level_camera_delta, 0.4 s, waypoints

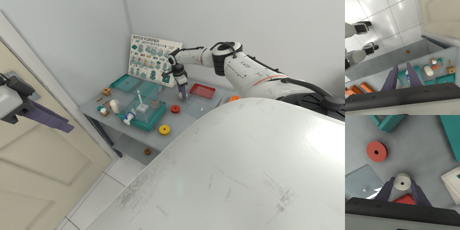R 68 532 650, 20 98 7, -31 0 95, 56. L -334 309 232, 17 97 20, -77 1 64, 30. Base. Head -49 49. Camera 569, 0 75 66, 100 0 0

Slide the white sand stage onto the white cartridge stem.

R443350469500477500494 L500500500
